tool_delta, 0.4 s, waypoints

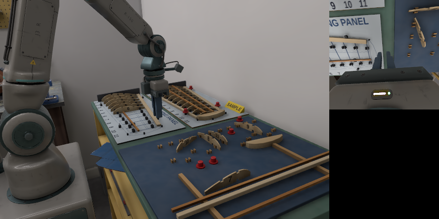R -45 302 815, 0 100 0, 42 0 -91, 13. Base. Camera 387, -2 34 94, 100 7 0

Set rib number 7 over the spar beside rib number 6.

R515657500500500498500
